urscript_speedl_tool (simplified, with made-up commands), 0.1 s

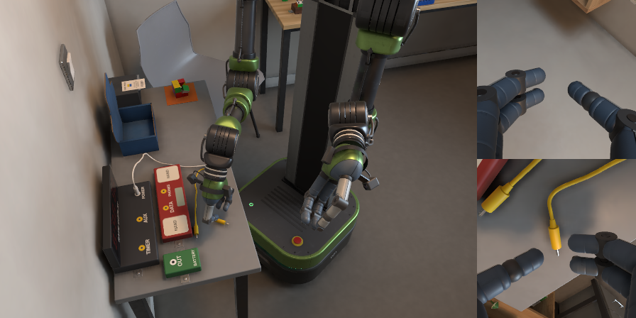R -72 940 660, 6 100 -3, 43 0 90, 22, tips 0 -20 130, 12 19 131, -12 19 130. L 132 616 416, -47 49 -74, 28 -71 -64, 23, tips 0 20 145, 12 -19 147, -12 -19 147. Base. Camera 979, -1 73 68, 100 2 0

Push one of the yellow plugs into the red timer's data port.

right: speedl(in_tool([0.009, -0.001, 0.084, -0.02, 0.01, -0.08]), a=5)
right: rq_move(211)
right: set_thumb([0.000, 0.000, 0.000])
right: set_index([0.000, 0.000, 0.000])
right: set_middle([0.000, 0.000, 0.000])
left: speedl(in_tool([0.000, 0.000, 0.000, 0.00, 0.00, 0.00]), a=5)
left: rq_move(209)
left: set_thumb([0.000, 0.000, 0.000])
left: set_index([0.000, 0.000, 0.000])
left: set_middle([0.000, 0.000, 0.000])
set_base([0.000, 0.000, 0.00])
